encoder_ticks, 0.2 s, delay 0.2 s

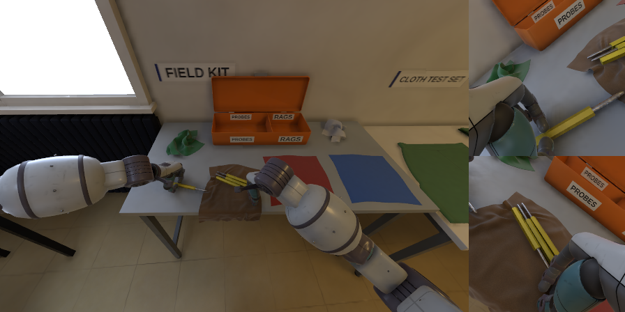R joints 45 31 -41 126 22 -98 45, 554 -78 843, -17 -2 -99, 98 10 -17, 6, tips 21 45 154, 30 71 155, 6 71 155. L joints 91 65 -96 118 35 -49 61, 637 254 823, -1 0 -100, -98 22 1, 1, tips 25 -41 133, 28 -70 136, 8 -56 78. Torso joints 482. Base. Head 0 45. Camera 195 0 1447, 71 0 -71, 0 -100 0
2559,2401,1583,3485,2293,928,2563,6,21,45,154,30,71,155,6,71,155,3078,2788,956,3389,2451,1494,2747,1,25,-41,133,28,-70,136,8,-56,78,482,0,0,2048,2049,2561

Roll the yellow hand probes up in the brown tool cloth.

2556,2420,1595,3482,2314,945,2542,7,21,45,153,30,73,156,5,70,155,3079,2787,956,3388,2451,1493,2746,0,26,-46,131,28,-65,134,8,-56,78,482,0,0,2048,2049,2560
